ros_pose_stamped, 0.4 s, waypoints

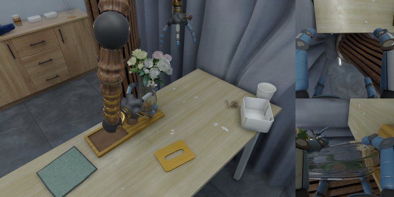R 117 -313 133, 31 94 -16, -71 11 -70, 125, tips 0 -71 178, 76 -2 179, -3 74 179, -66 3 179. L 224 188 223, 6 -28 -96, 11 -95 29, 195, tips 0 110 179, 110 0 179, 0 -110 179, -110 0 179. Base. Camera 351 -1127 806, -21 75 -63, 97 22 -6
right_pose: {position: {x: 0.1169, y: -0.3130, z: 0.1329}, orientation: {x: -0.649, y: 0.400, z: 0.148, w: 0.630}}
right_gripper: {position: 0.1248}
right_thumb: {thumb_x: 0.0000, thumb_y: -0.0709, thumb_z: 0.1784}
right_index: {index_x: 0.0756, index_y: -0.0017, index_z: 0.1787}
right_middle: {middle_x: -0.0031, middle_y: 0.0736, middle_z: 0.1788}
right_ring: {ring_x: -0.0665, ring_y: 0.0026, ring_z: 0.1786}
left_pose: {position: {x: 0.2243, y: 0.1885, z: 0.2233}, orientation: {x: 0.987, y: 0.057, z: 0.023, w: 0.145}}
left_gripper: {position: 0.1954}
left_thumb: {thumb_x: 0.0000, thumb_y: 0.1098, thumb_z: 0.1788}
left_index: {index_x: 0.1098, index_y: 0.0000, index_z: 0.1788}
left_middle: {middle_x: 0.0000, middle_y: -0.1098, middle_z: 0.1788}
left_ring: {ring_x: -0.1098, ring_y: 0.0000, ring_z: 0.1788}
base: {forward: 0.0000, left: 0.0000, turn_left: 0.000}

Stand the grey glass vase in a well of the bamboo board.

right_pose: {position: {x: 0.1173, y: -0.3122, z: 0.1319}, orientation: {x: -0.648, y: 0.398, z: 0.148, w: 0.632}}
right_gripper: {position: 0.1098}
right_thumb: {thumb_x: -0.0010, thumb_y: -0.0469, thumb_z: 0.1744}
right_index: {index_x: 0.0296, index_y: 0.0173, index_z: 0.1677}
right_middle: {middle_x: 0.0159, middle_y: 0.0306, middle_z: 0.1679}
right_ring: {ring_x: -0.0265, ring_y: -0.0175, ring_z: 0.1666}
left_pose: {position: {x: 0.2242, y: 0.1882, z: 0.2233}, orientation: {x: 0.987, y: 0.057, z: 0.023, w: 0.145}}
base: {forward: 0.0000, left: -0.0002, turn_left: 0.000}
